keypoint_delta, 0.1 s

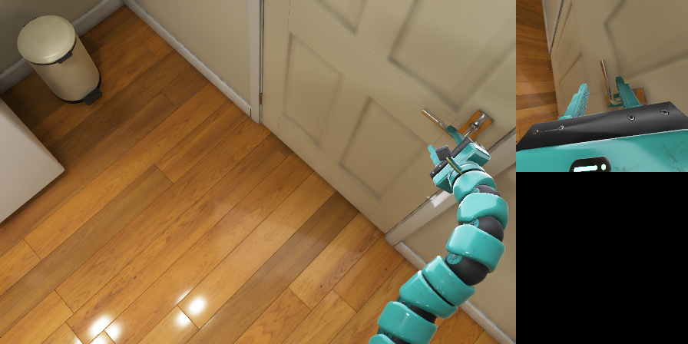R 418 935 419, -2 54 84, 52 -71 47, 50. Camera 2007, 0 94 35, 100 0 0

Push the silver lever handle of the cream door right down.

R504519509516492511505481504
